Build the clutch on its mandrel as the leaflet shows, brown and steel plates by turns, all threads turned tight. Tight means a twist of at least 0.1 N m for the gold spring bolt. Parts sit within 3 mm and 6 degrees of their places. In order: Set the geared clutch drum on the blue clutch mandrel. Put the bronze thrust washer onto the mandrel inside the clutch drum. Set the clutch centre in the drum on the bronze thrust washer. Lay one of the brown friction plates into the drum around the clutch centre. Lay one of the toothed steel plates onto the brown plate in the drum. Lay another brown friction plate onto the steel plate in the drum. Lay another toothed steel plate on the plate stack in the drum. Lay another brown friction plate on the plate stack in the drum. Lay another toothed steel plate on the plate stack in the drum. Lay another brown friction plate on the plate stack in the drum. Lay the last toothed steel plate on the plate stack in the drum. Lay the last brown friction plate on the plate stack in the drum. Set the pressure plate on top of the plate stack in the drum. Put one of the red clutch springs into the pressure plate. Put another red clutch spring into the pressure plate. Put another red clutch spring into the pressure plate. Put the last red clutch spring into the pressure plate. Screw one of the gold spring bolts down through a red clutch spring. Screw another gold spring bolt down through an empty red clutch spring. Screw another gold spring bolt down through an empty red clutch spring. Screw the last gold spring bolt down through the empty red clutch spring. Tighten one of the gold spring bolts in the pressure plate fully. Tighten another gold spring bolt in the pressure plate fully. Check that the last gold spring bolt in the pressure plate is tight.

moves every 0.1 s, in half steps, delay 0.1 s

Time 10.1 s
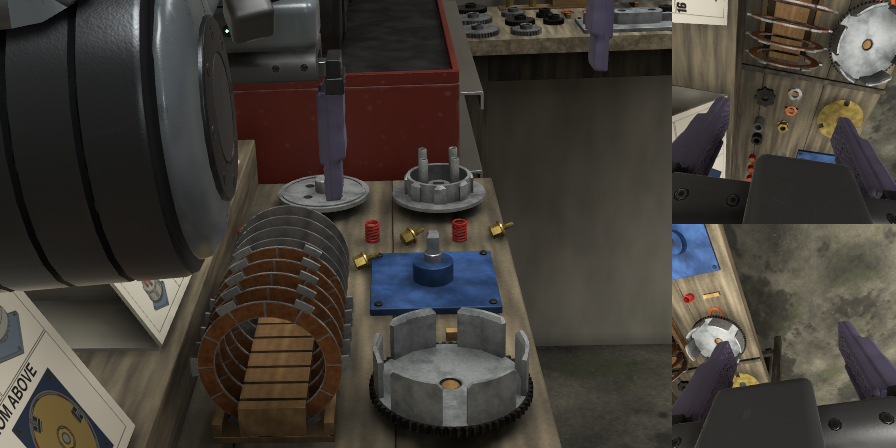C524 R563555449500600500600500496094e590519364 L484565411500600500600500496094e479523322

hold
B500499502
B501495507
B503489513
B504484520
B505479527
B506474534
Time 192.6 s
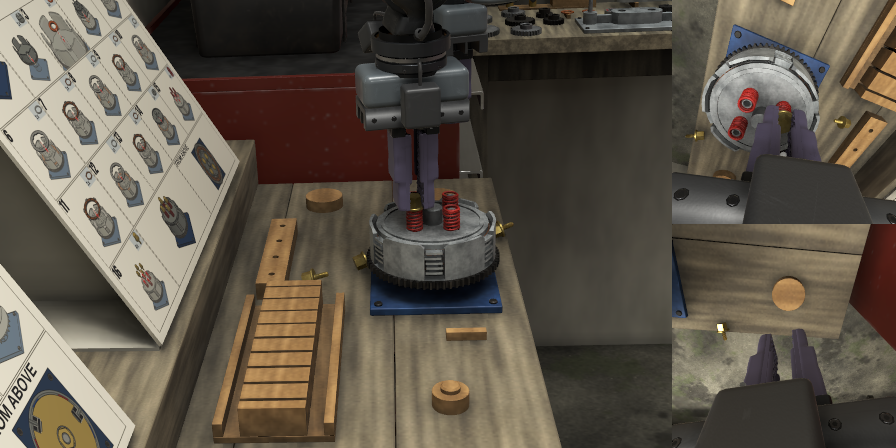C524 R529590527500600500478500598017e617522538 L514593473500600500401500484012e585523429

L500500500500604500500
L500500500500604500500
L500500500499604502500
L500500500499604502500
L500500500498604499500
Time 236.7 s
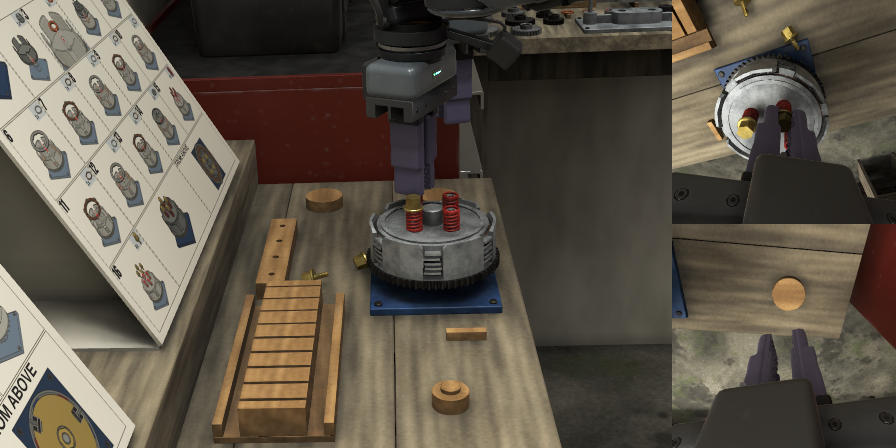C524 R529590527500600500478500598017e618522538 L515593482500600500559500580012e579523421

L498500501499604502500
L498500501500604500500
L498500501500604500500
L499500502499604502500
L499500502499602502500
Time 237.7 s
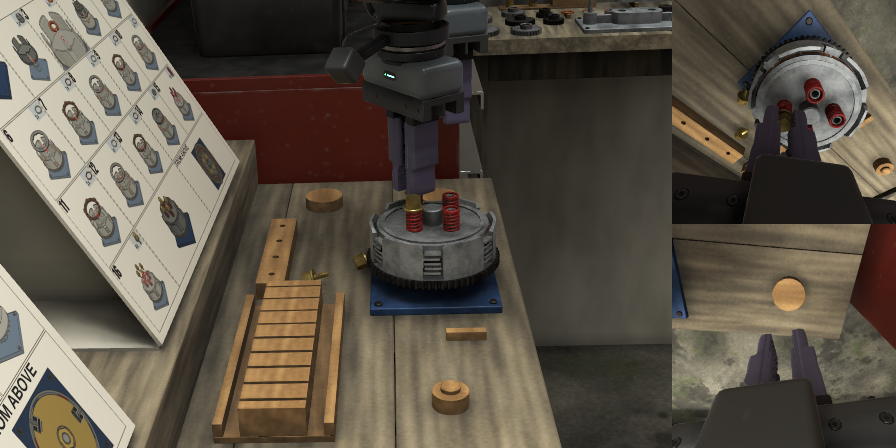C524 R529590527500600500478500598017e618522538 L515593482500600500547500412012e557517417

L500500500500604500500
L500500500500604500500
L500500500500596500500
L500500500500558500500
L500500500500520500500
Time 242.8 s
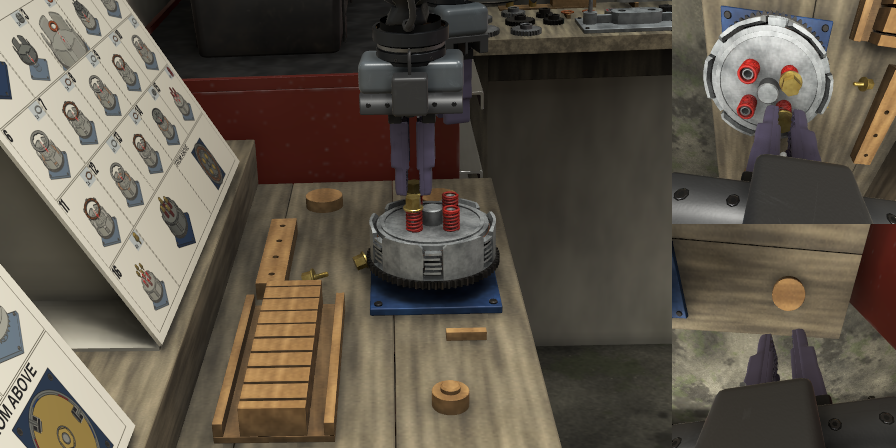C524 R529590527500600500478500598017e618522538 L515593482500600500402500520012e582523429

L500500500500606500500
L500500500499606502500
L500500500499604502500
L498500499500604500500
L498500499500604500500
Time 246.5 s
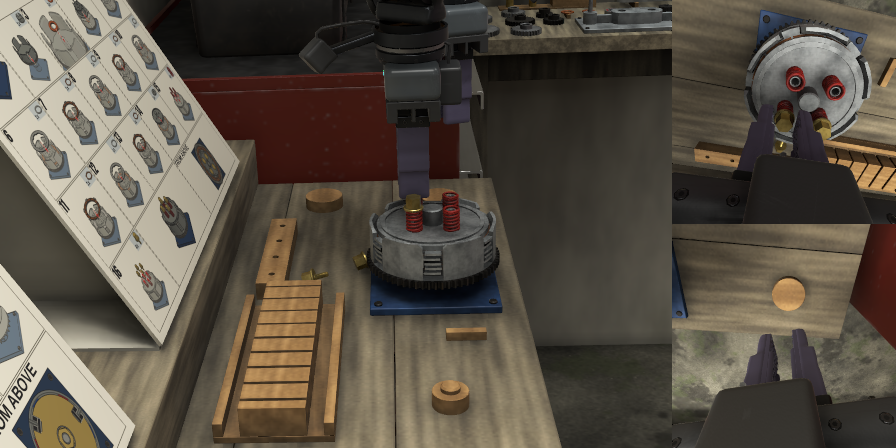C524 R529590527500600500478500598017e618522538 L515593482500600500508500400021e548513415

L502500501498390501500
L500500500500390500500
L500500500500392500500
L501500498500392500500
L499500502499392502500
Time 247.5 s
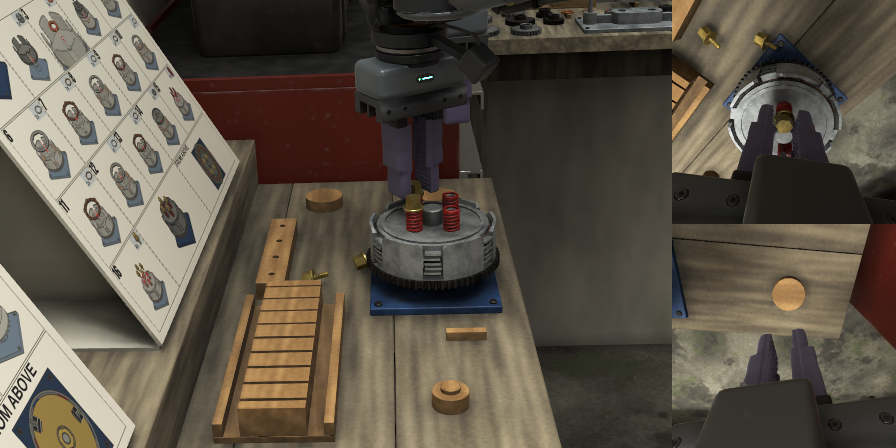C524 R529590527500600500478500598017e618522538 L515593482501600500582500557021e575523420

L498500499500392500500
L499500502500394500500
L500500500499392502500
L500500500499392502500
L500500500500400500500
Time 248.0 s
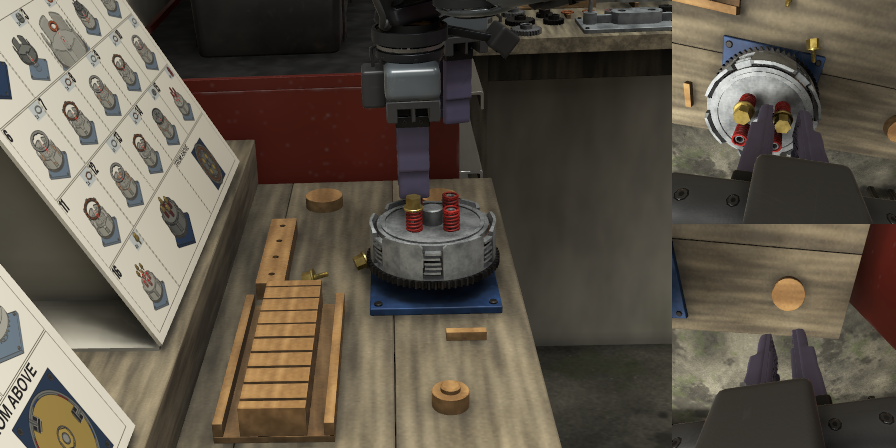C524 R529590527500600500478500598017e618522538 L515593482500600500492500600021e580524422

L500500500500438500500
hold
hold
L500500500500502500479
hold
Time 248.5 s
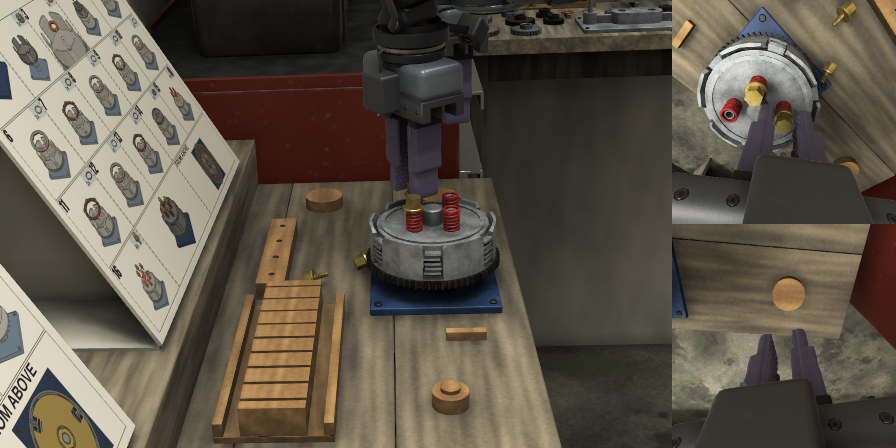C524 R529590527500600500478500598017e618522538 L515593482500600500446500584021e582523423

L500500500500500500500
hold
hold
hold
L500500500500508500500
L500500500500542500500
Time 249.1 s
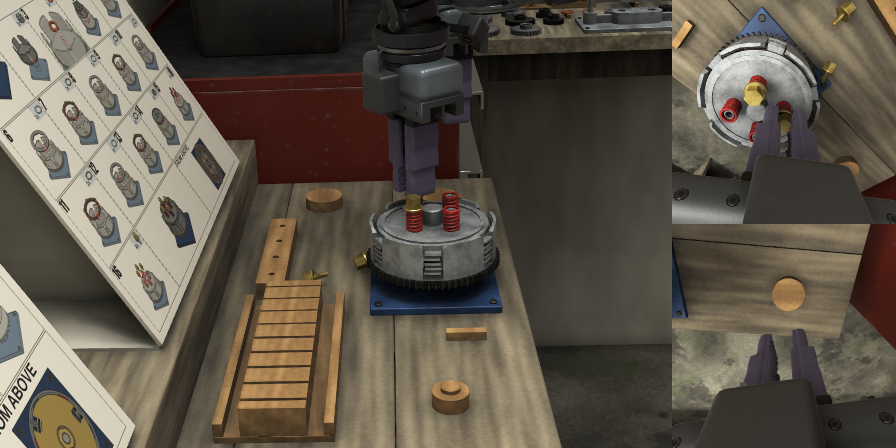C524 R529590527500600500478500598017e618522538 L515593482500600500446500584012e582523423

L500500500500580500500
L500500500500596500500
L500500500500600500500
L500500500500600500500
L500500500500600500500
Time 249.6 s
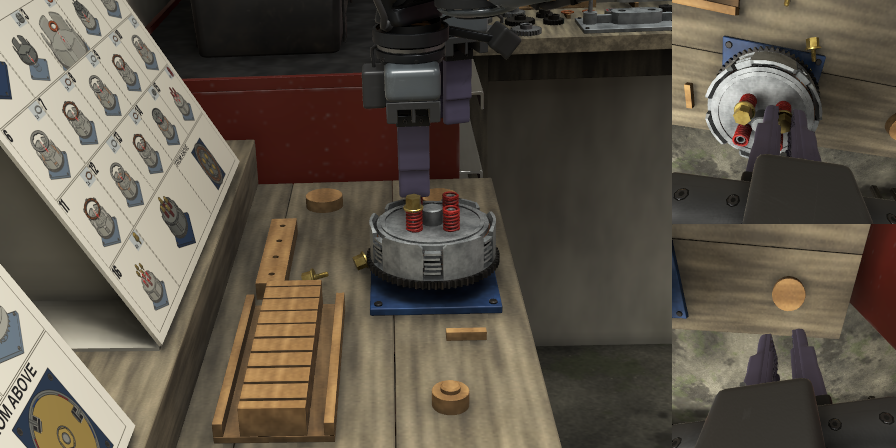C524 R529590527500600500478500598017e618522538 L515593482500600500514500599012e580523421

L500500500499598502500
L500500500499598502500
L498500499500600500500
L498500499500600500500
L500500500500598500500e460492494
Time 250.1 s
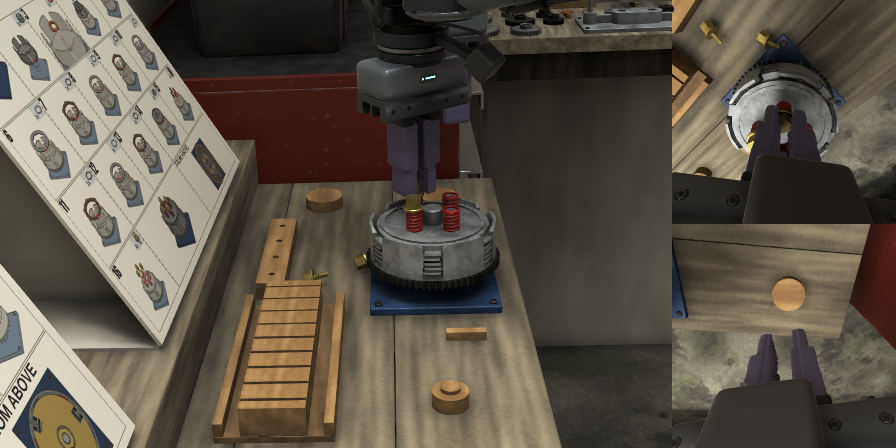C524 R529590527500600500478500598017e618522538 L515593482500600500589500545012e575523420

L500500500499598502500
L498500499499600502500
L498500499500600500500
L498500499500600500500
L500500500499598502500
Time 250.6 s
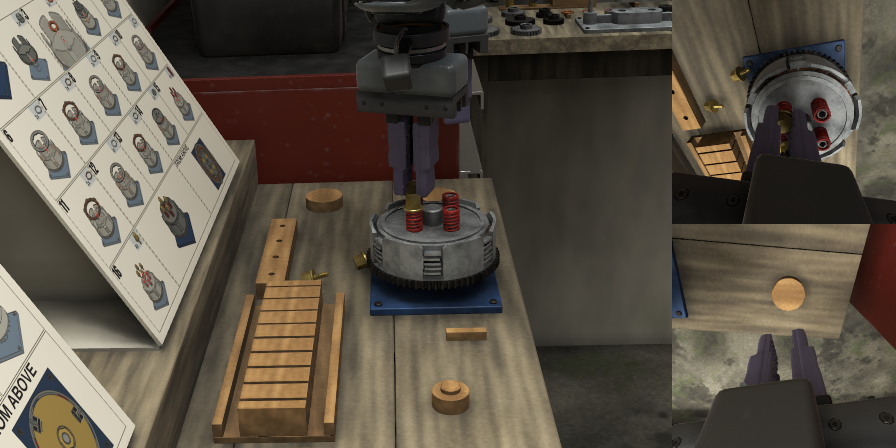C524 R529590527500600500478500598017e618522538 L515593482500600500588500453012e563520418

L500500500499598502500
L498500499500600500500
L498500499500600500500
L500500500500594500500e463478491
L500500500500558500500
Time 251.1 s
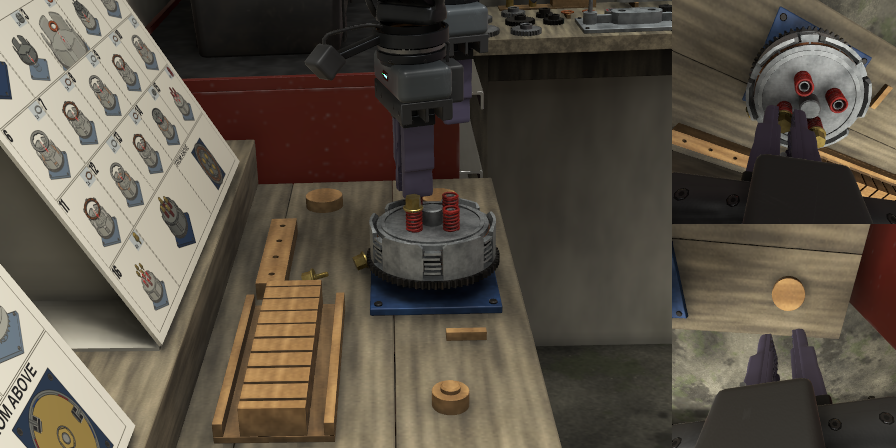C524 R529590527500600500478500598017e618522538 L515594482500600500513500401012e548513415

L500500500499520502500
hold
L500500500500502500500
hold
L500500500500502500510
L500500500500500500509
hold
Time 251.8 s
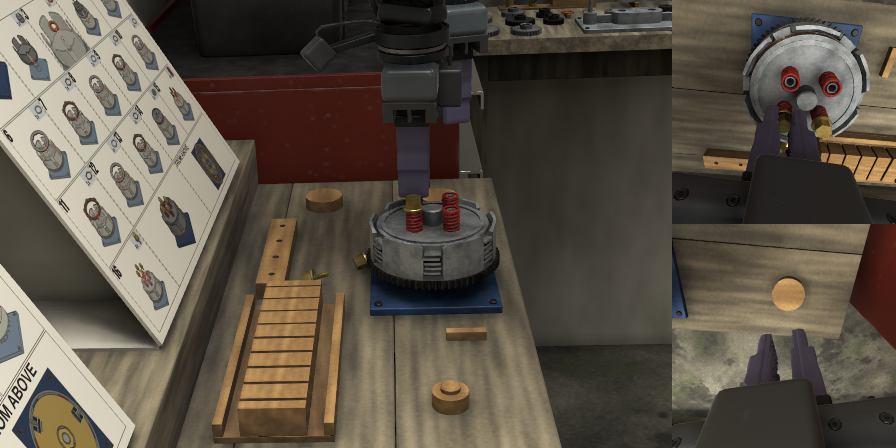C524 R529590527500600500478500598017e618522538 L515594482500600500487500401012e546512414

hold
hold
hold
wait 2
L498470499
L497440503e488492505
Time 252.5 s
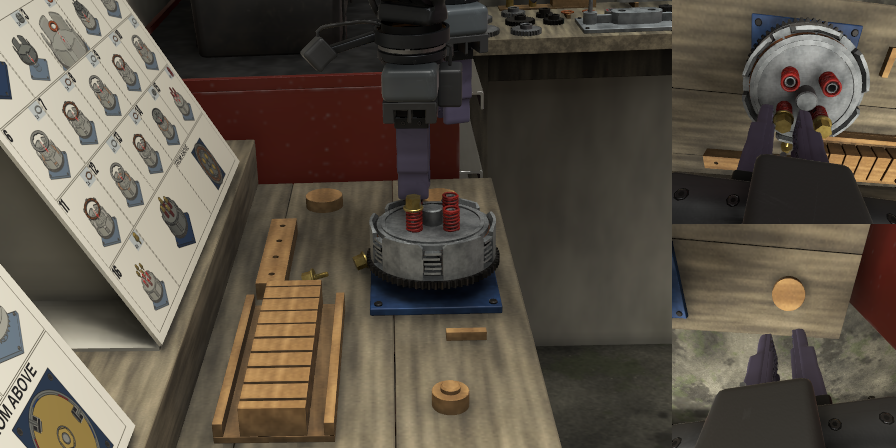C524 R529590527500600500478500598017e618522538 L515594482500600500487500401021e546512414

L497442512502502501500e443460496
L499464502500500500500e415436483
L500476487e439450486
L502476492499500498500e464466496
L502474501e467468499
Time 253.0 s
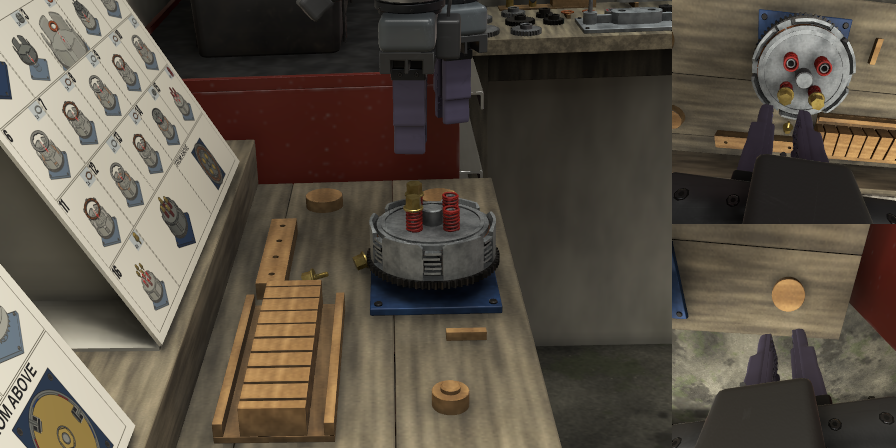C524 R529590527500600500478500598017e618522538 L514581482499600500487500401021e533502412

L499482502e477476500
Le491490502
hold
L500500500
hold
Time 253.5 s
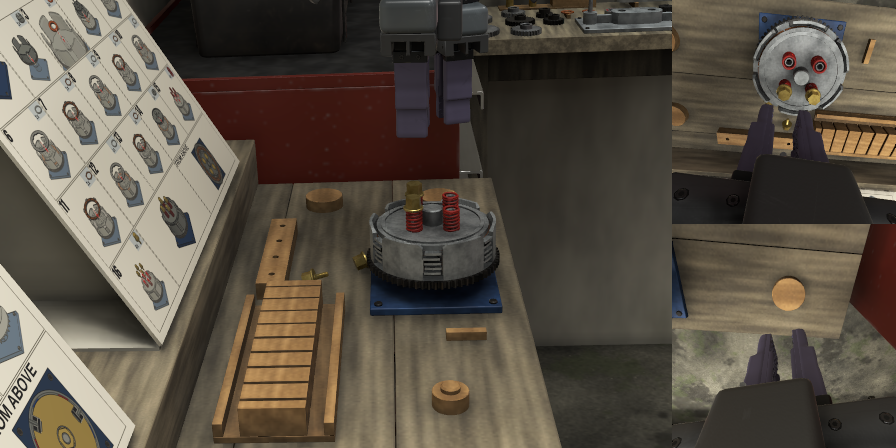C524 R529590527500600500478500598017e618522538 L515578482500600500487500401021e529497412

L501502502502498501500
L503502511506492502500
L506504521511484505500e523524492
L509504528515476506500e539538487
L509504528517466507500e550544479
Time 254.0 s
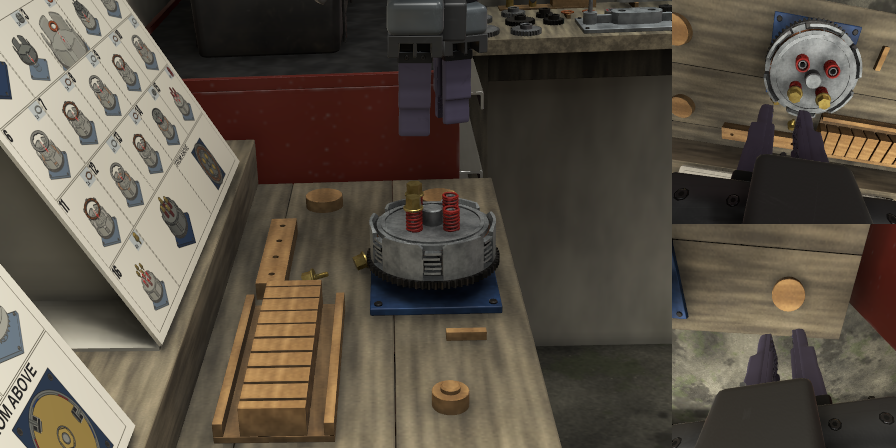C524 R529590527500600500478500598017e618522538 L516579486497600506495506400021e531500411

L500500521517456511500e558548473
L496498507517448511500e568550468
L493498488514442510500e577548466
L489500466508438509500e583542466
L489502445504436507500e585536467
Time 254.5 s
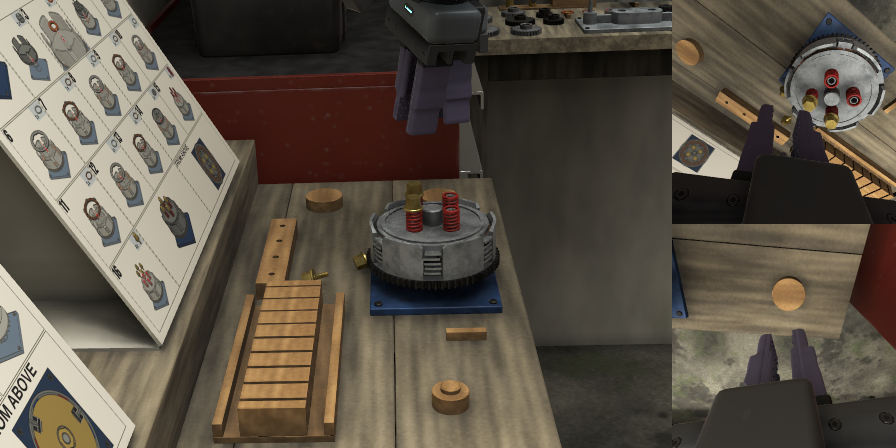C524 R529590527500600500478500598017e618522538 L515578487482597515540521411021e548513404

L492504429498436506500e581530465
L498504420494440505500e576522470
L505504420493448502500e564514473
L508504429491460502500e550508477
L508502446491472502500
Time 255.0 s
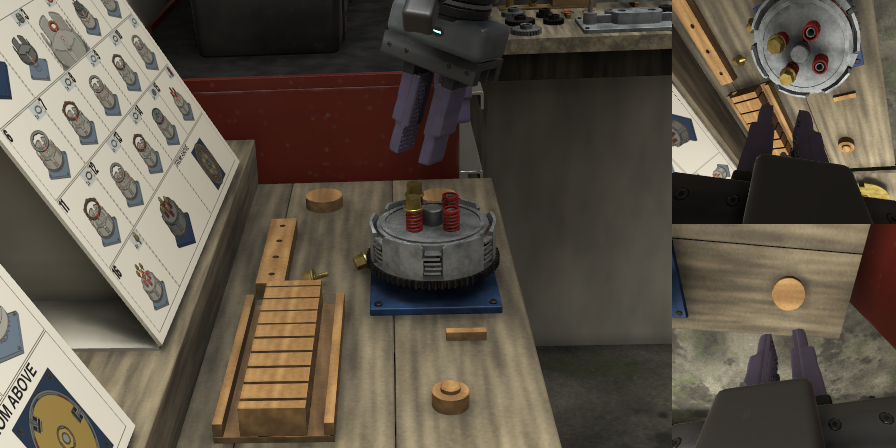C524 R529590527500600500478500598017e618522538 L514579467475597499581521445021e570520396

L505502468496482501500
L501500488
hold
hold
hold
L498498501502494501500
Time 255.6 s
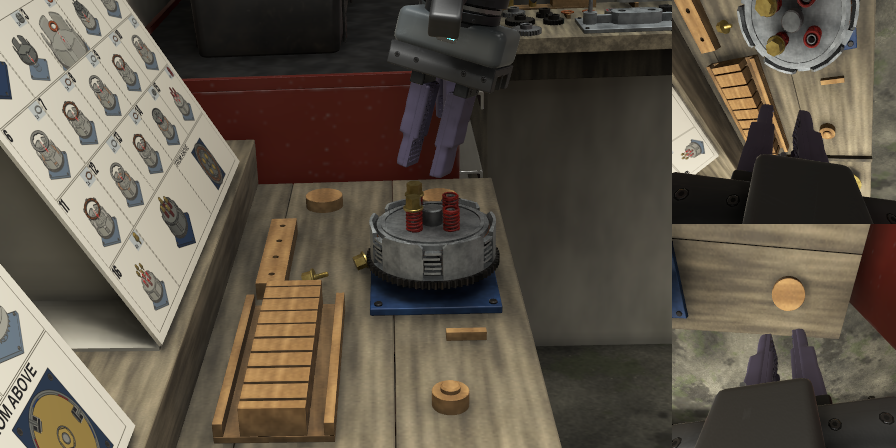C524 R529590527500600500478500598017e618522538 L515580461474596494586520453021e575521393

L494494505508480500500
L490486505515462498500
L488482499522440496500
L486480485528420496500e565512521
L485482464529408494500e575508520
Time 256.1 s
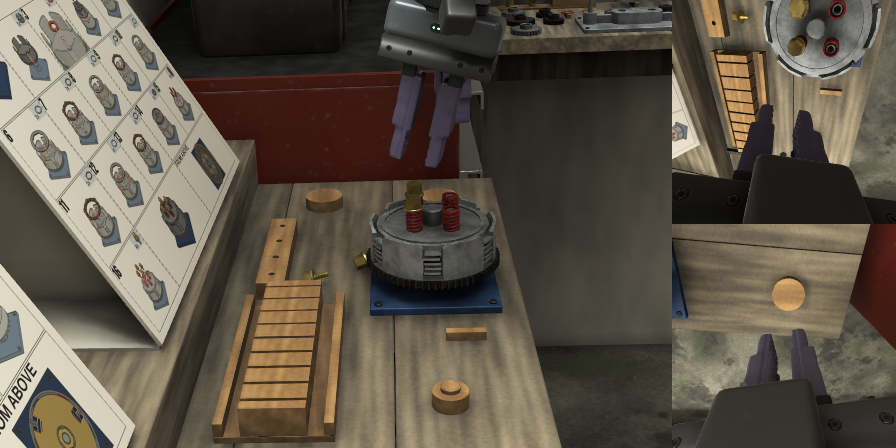C524 R529590527500600500478500598017e618522538 L513577461477597497596522483021e582523397

L491488439526398491500e578504525
L503498418522394490500
L518506405518398489500
L529510402512408487500
L532510413508422488500
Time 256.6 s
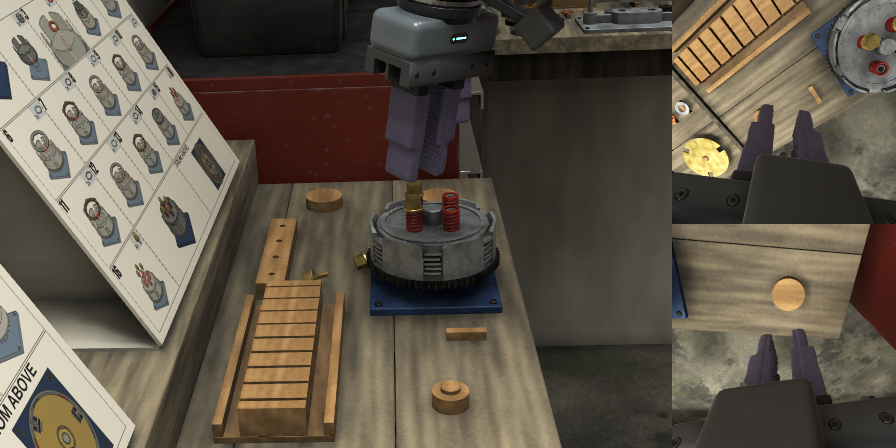C524 R529590527500600500478500598017e618522538 L513575446485599502575510566021e603523405

L530508434505444491500
L520506460501468496500
Le506498485
L499500496498498499500
hold
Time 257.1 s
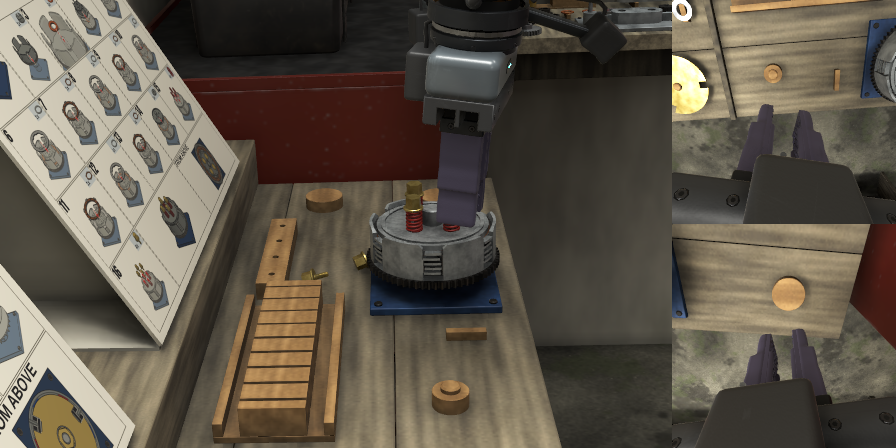C524 R529590527500600500478500598017e618522538 L520577428492600502530500595021e613522409

hold
R500500500500454500500 L484516535500496500500
R498500499500408500500 L466532567501494498500
R498498501500392500500 L458534579499492496500
R500500500500390500500 L460530580499490496497
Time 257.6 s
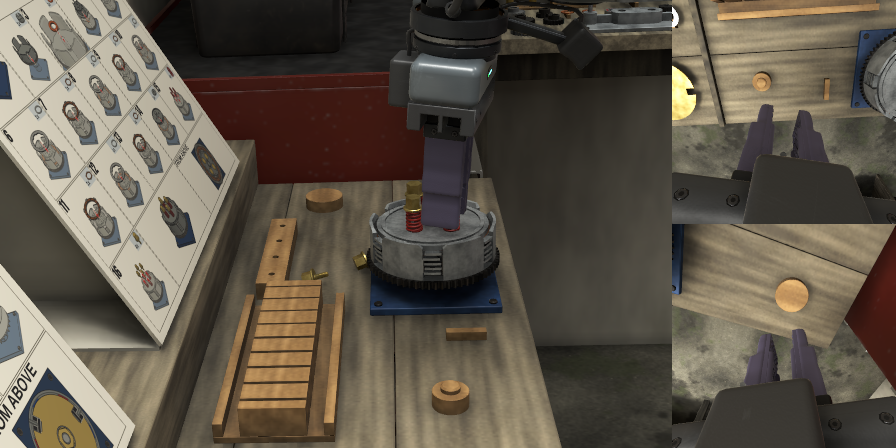C524 R529590527500600500455500590017e618522538 L517580433492600502528500596021e606523407

R500500500500392500500 L462528580499488498500
R500500500499400504500 L461526582501488498500
R498500485497434516500 L459524582501488496500
R500502473494472527500e541486543 L459524582501488496500
R501500467490488533500e547480560 L462528579501490496500
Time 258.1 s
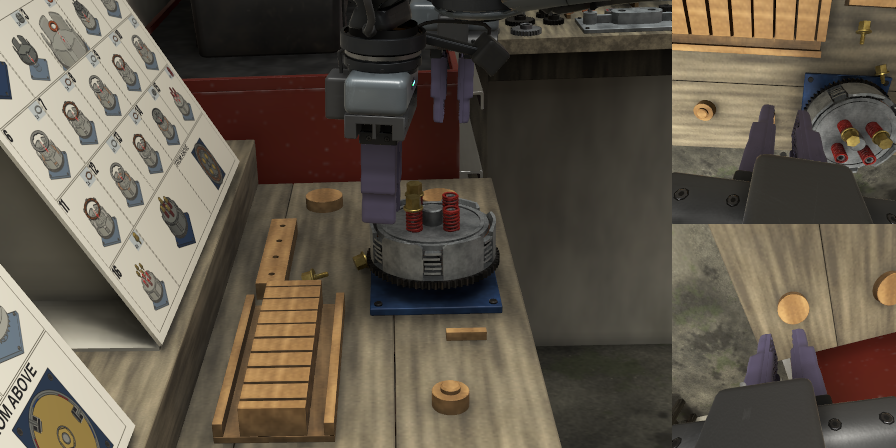C524 R528590526497600499401497513017e618522540 L506588455496600500518501598019e586525414

R502500465488490534500 L465536571501490496500
R502498465488490534500 L469550564501492498500
R501498467491492531500 L474558553500494500500
R502498480494496519500 L488540528e462486522
L496512507500500500500e481494494
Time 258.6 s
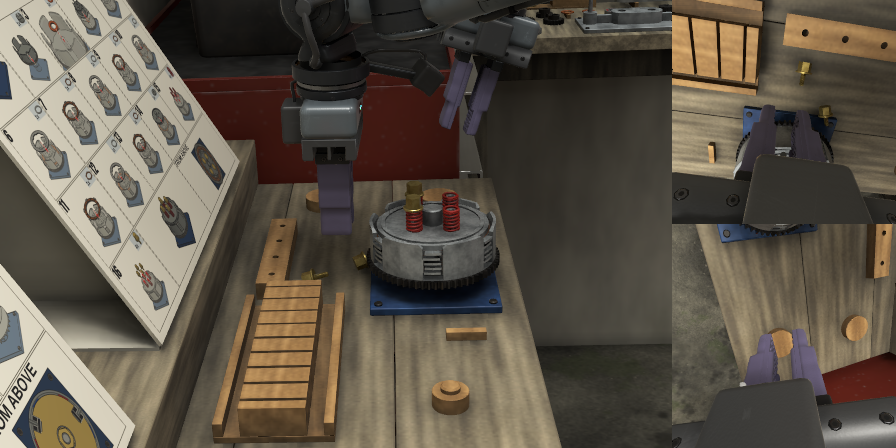C524 R529590516466593488406466500017e628516558 L495601476500600500508500600018e569520430

L499502496e488500484
L500502500e490502485
R499500489497498512500 L496524507e475494499
R500498473491492524503 L491550516500498500500e461480520
R503498468490490533500 L495542515
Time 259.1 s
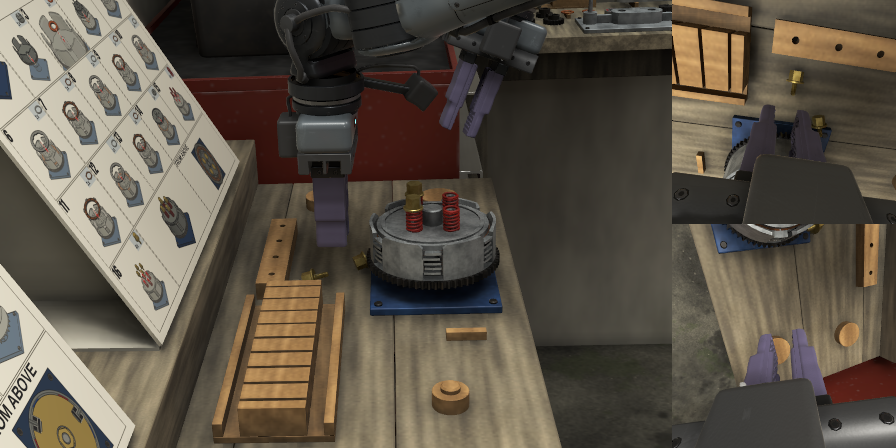C524 R529589514460590485409459500017e629514561 L494605478499600500508500600018e563519428

R503496468490490535500
R504496464490490535500 L501502498
R504496466490490533500
R504494466490490533500
R504494466490490535500
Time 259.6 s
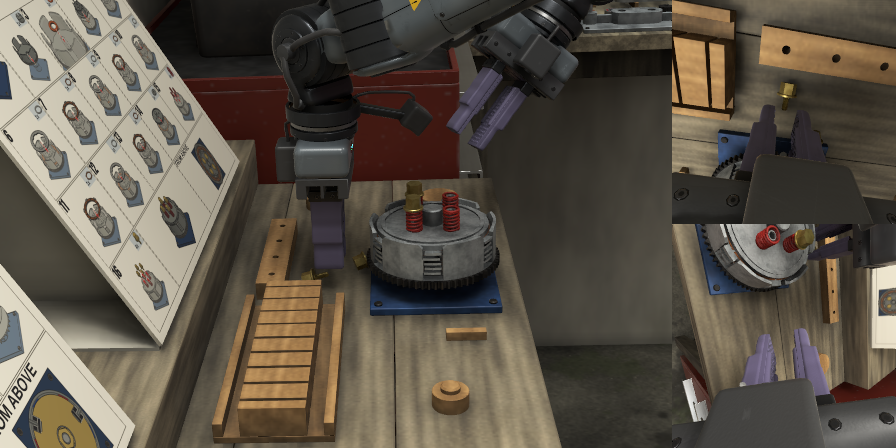C524 R529588505436572472426433497020e634511563 L493610480499600500507500600018e559516431

R504494466490490535500
R504492464490490535500
R504492466490490533500
R506494466488490532503
R506492466488490534500
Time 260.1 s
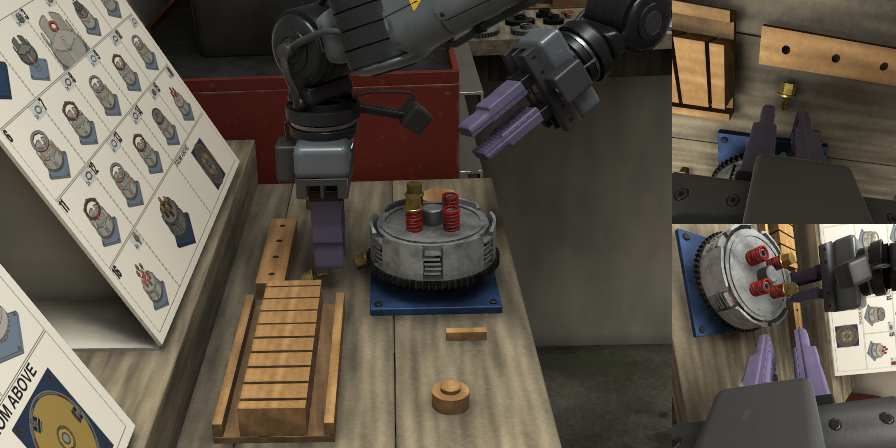C524 R531587495421545459451413498020e635511561 L493610480499600500507500600018e559516431

R508492465490490535500
R508492467490490533500
R508492467490490533500
R508492467490490535500
R508492465490490535500
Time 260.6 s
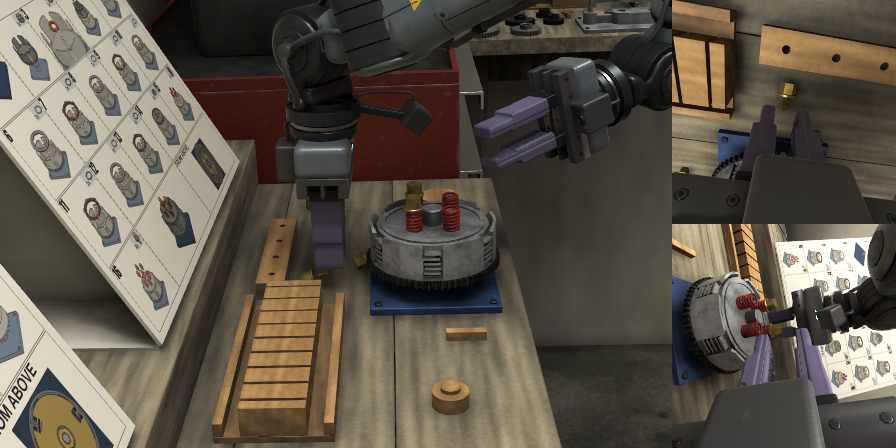C524 R533585486415514449481402505023e630515557 L493610480499600500507500600018e559516431

R510492465490490533500
R510492467490488533500
R512492468490488533500
R511492470490490533500
R509494478492494521500
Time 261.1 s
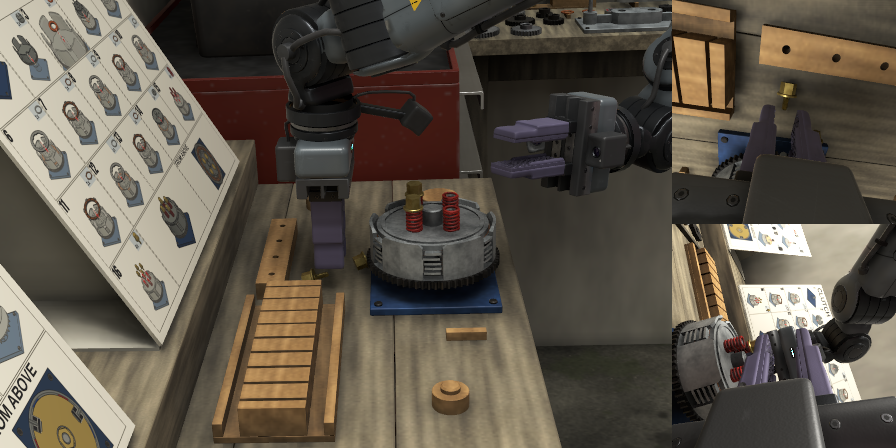C524 R536583477422482440512402514023e618521548 L493610480499600500507500600018e559516431

R503498490496498507500
hold
hold
L500512500
L500524500501500498500
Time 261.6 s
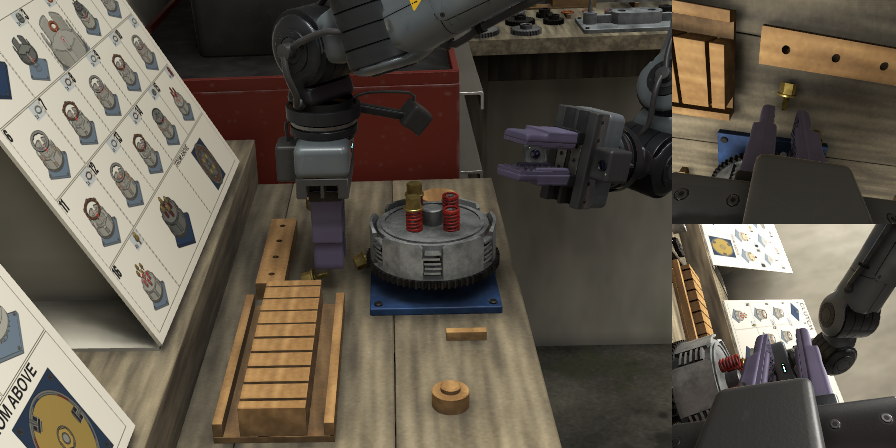C524 R537582474426473439521404518023e613523544 L493610480499600500507500600018e559516431

L499526502
L499524502500498500500
L502516501
hold
hold
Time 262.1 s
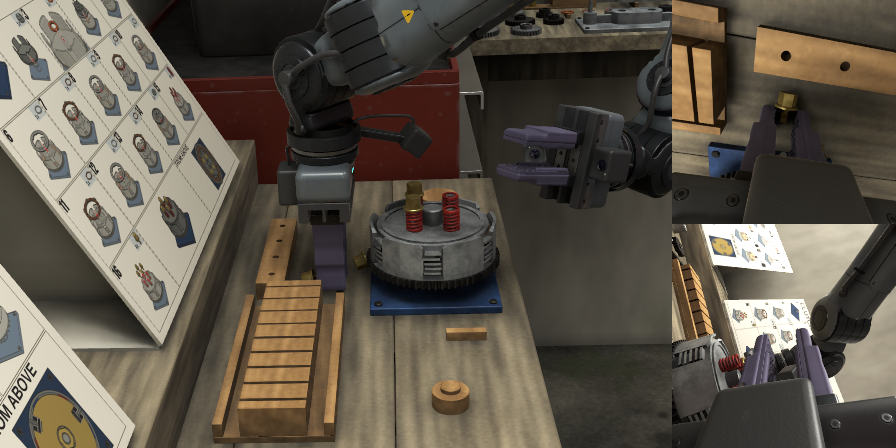C524 R537582474425473439521404518023e613522544 L494616480500600500506500600018e556514434

L501500498500500500482
hold
hold
hold
hold
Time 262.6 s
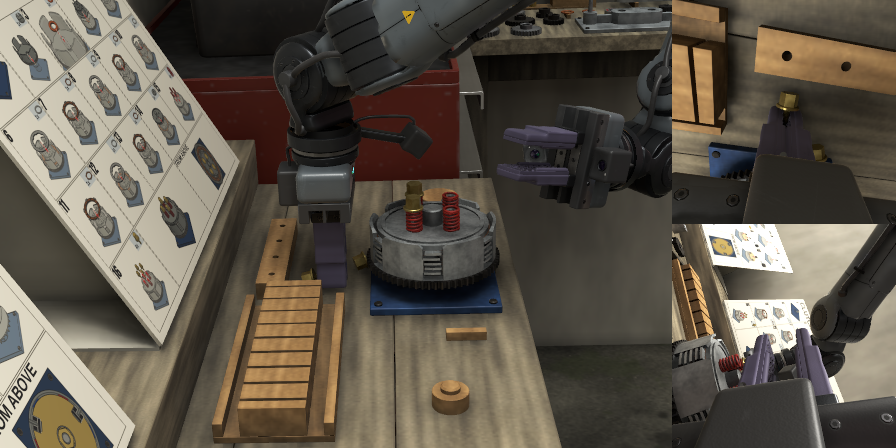C524 R537582474425473439521404518023e613522544 L494616480500600500506500600005e556514434

hold
L499496502
L499476502
L500458500500508500500
L501470498500546500500
L499490498500588500500e474494476
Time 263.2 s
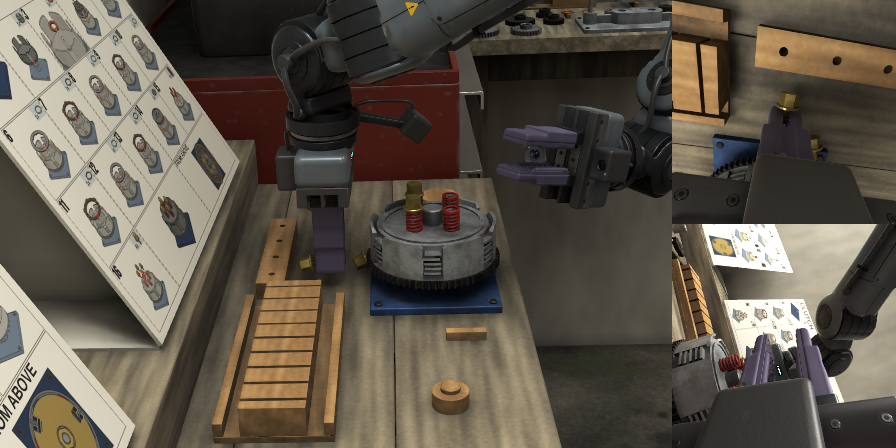C524 R537582474425473439521404518023e613522544 L494611480500600500509500600004e559516432

L498498499500606500500e458486479
L498500499501608498500
L500502500501608498500
L500494500501600498500
L504460499501564498500
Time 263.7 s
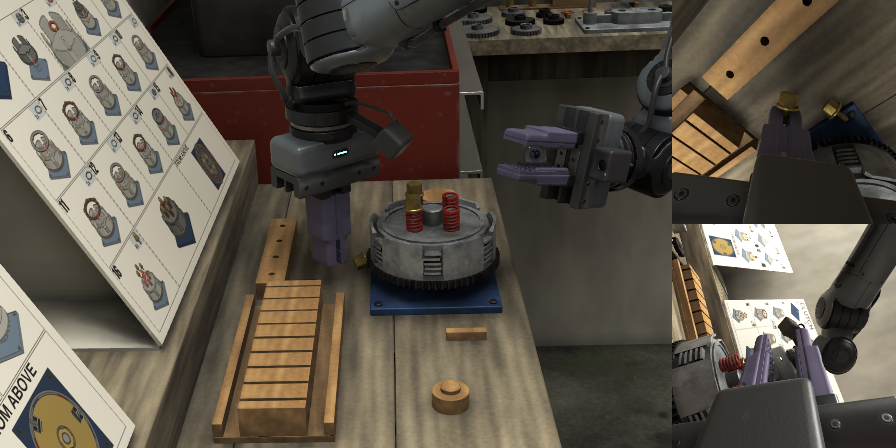C524 R537582474425473439521404518023e613522544 L493610480500600500586500550004e549512427

L507428498500526500500
L512426495500512500500
L515438492500514500500
L522456488500522500500
L529472486498528499500
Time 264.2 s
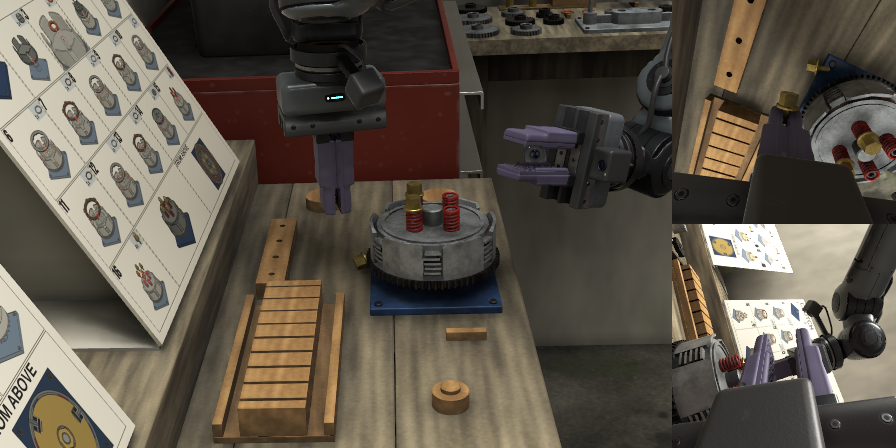C524 R537582474426473439521404518023e613522544 L496594479499600500599500516004e552515421

L534480485499532498500
L536484484501534498500
L536488484500534500500
L536488484500534500500e538516499
L536488485500536500500e552520509
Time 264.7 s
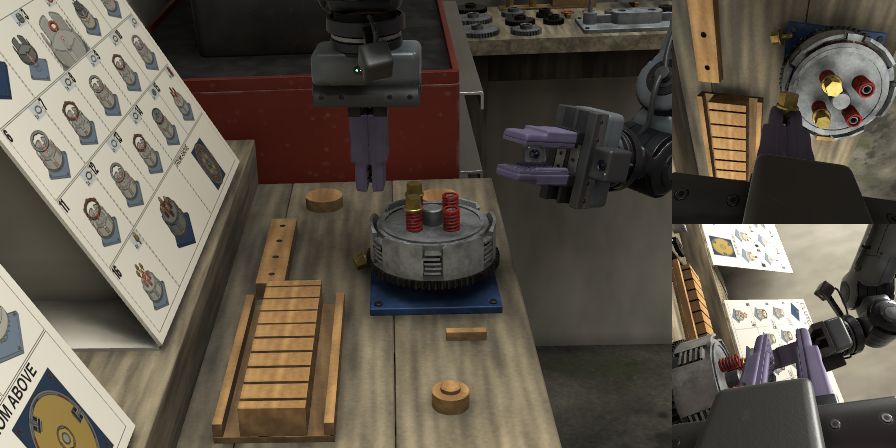C524 R537582474426473439521404518023e613522544 L505588475500600500599500485004e559518417

L536488485498536499500e556518514
R500498500 L536488484498536499500e559514518
L536486484500536500500e561512520
L536488484500536500500e563510521
L536488485500536500500e563508521
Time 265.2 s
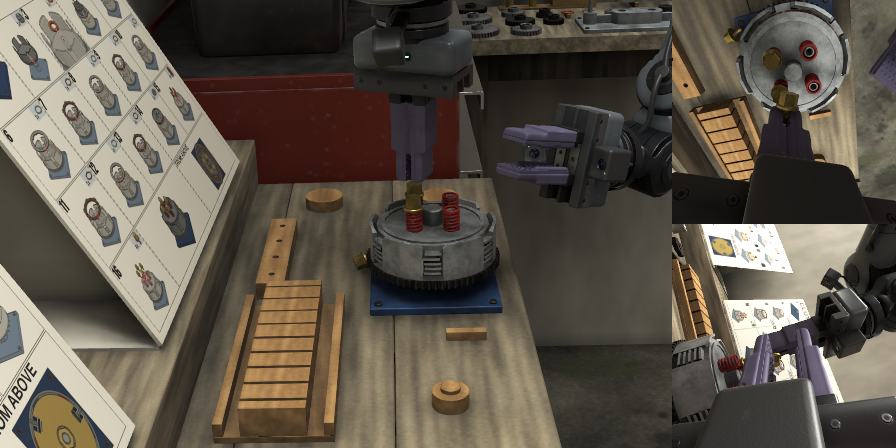C524 R537582474426473439521404518023e614522544 L515585470500600500587500451004e575523421

L536488484498536499500e561504518
L536488485498534499500e559502513
L535492494500528500500e546502501
L533496501500522500500e534502491
L520498502500512500500
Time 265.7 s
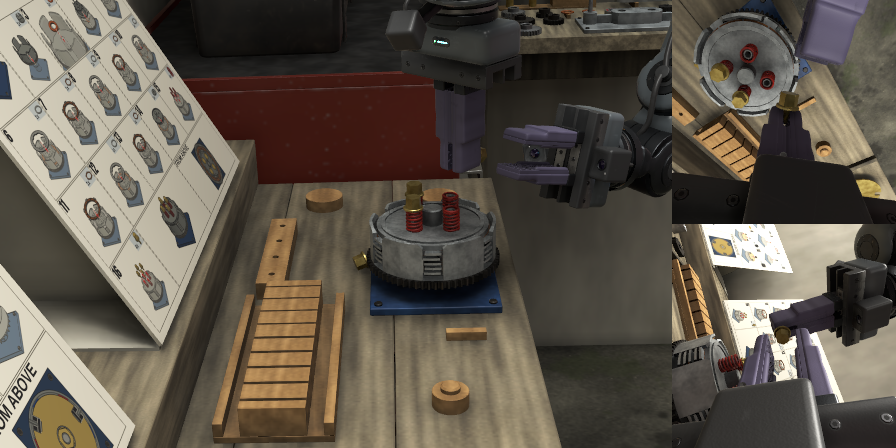C524 R537582474426473439521404518023e614523545 L525582467500600500568500426004e591524425

hold
hold
hold
R490496493506500502500
R479492486510502503500
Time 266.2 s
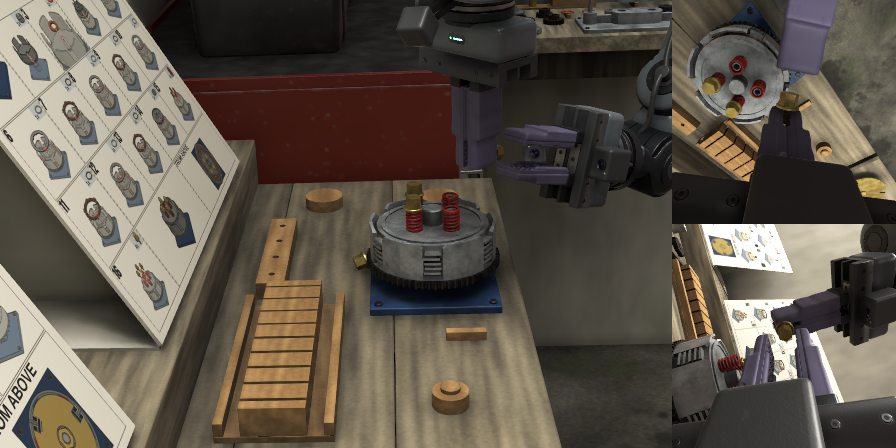C524 R537582474425473439521404518023e614523545 L528581467500600500563500423004e593524424

R475492484
R481494486502500499500
R490496491
hold
R500500500
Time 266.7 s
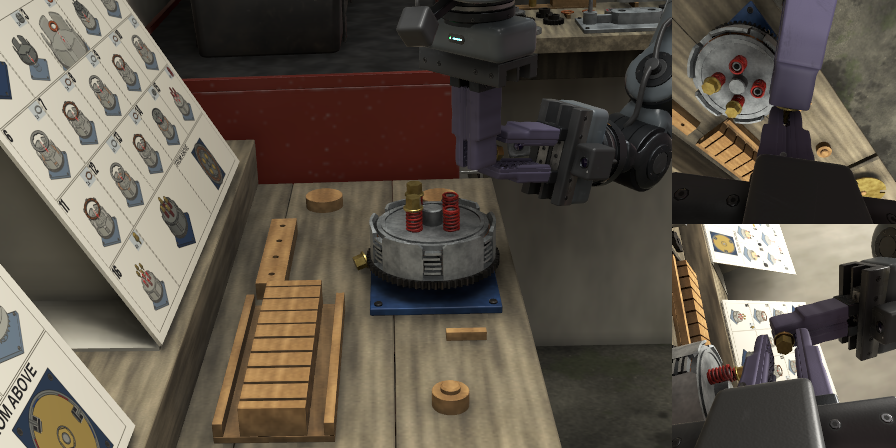C524 R532580470425475438522403513023e612523545 L528581467500600500564500423004e593524424

R500500500500500500477
hold
hold
hold
hold
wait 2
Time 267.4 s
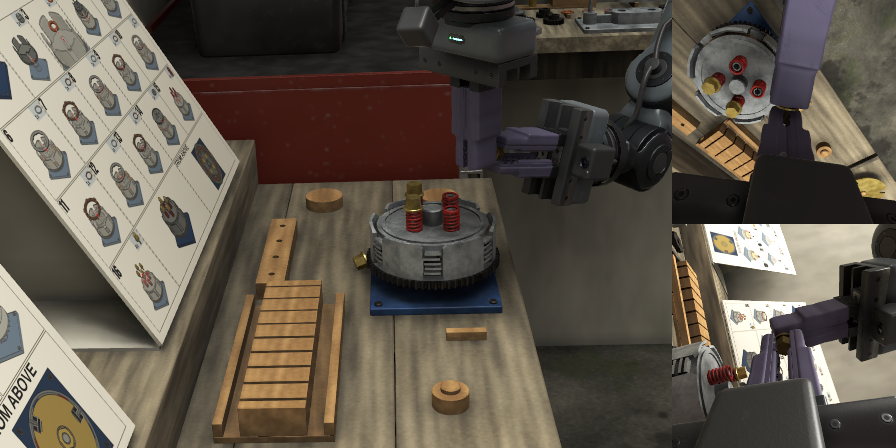C524 R532580470425475438522403513012e612523545 L528581467500600500564500423004e593524424

hold
L500500500500500500510
hold
hold
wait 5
L484488489
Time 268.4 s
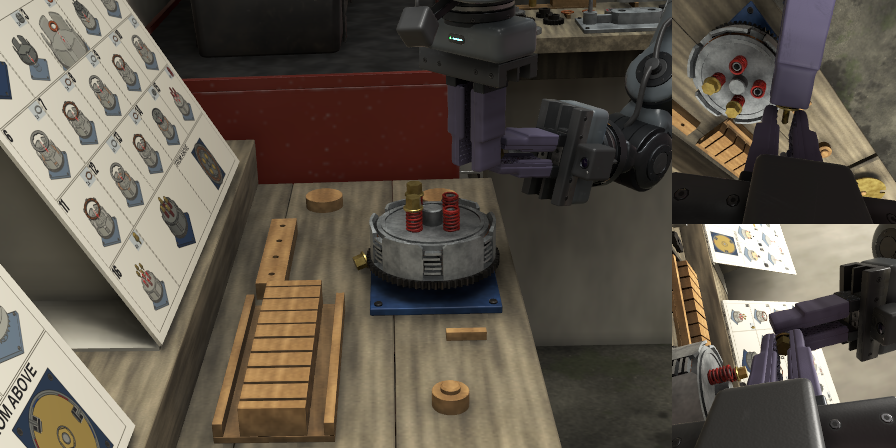C524 R532580470425475438522403513012e612523545 L528581467500600500564500423014e593524424

R499500502502500499500 L473480479500492500500e509498517
R493502502511498491500 L481486486500454500500e513502485
R493506502521496479500 L496496493500412500500
R493508504526496474500 L501500498500394500500
R493508504528496475500 L499500502500392500500
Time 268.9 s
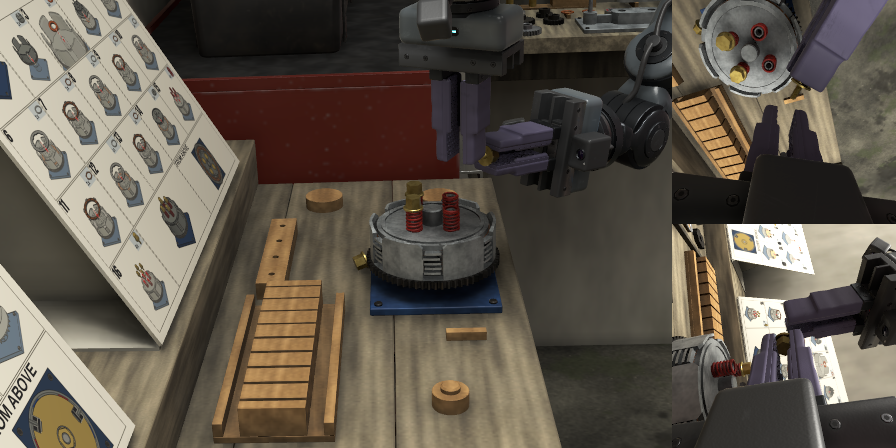C524 R531581471425490435511401502012e614522550 L524579464500600500591500459014e596524423

R491506502528496475500 L500500500500392500500
R491506503526496474500 L501500496500398500500
R492506506526496474500 L500506479500424500500
R492508506528496475500 L499512462499454502500
R494508505528496475500 L499514454499466502500
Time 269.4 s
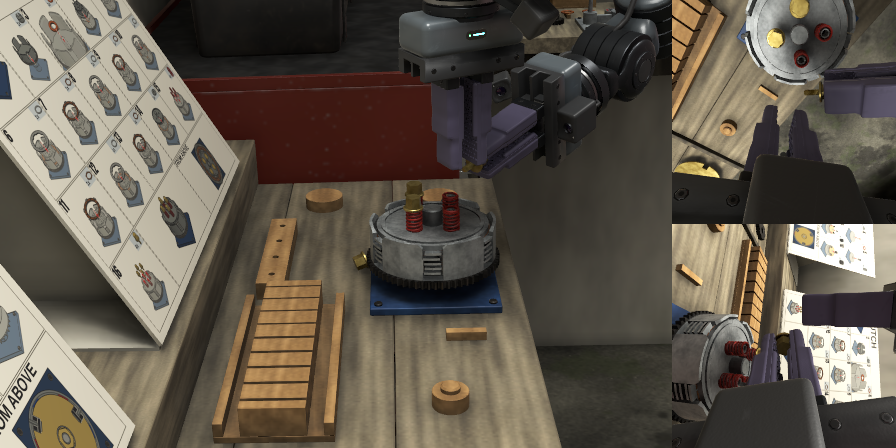C524 R528583472429525434488404476012e617518563 L524579461500600500590500544014e598524416

R494506507526496474500 L500514452500468500500
R491506508526496474500 L501514452500468500500
R491506508528496475500 L499514454500468500500
R494506507528496475500e486504498 L500516452500468500500
R495506509526496474500 L500516452500468500500
